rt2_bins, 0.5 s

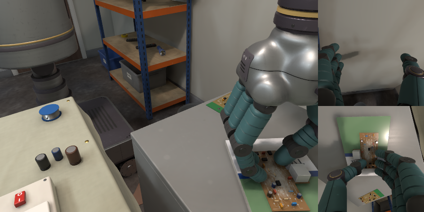R 317 -935 721, -1 0 -100, -85 53 1, 28, tips 0 -30 232, 37 26 235, 0 26 234, -37 26 235. L 805 -51 1118, 94 -30 -18, -20 -89 42, 202, tips 0 120 232, 37 -117 234, 0 -117 234, -37 -117 234. Camera 9 -1089 1034, 40 73 -55, 86 -51 -6

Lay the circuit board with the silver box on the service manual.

0 128 128 128 128 128 128 209 128 118 130 128 137 128 128 136 129 128 136 128 128 128 128 128 128 128 0 128 128 128 128 128 128 128 128 128 128 128 128
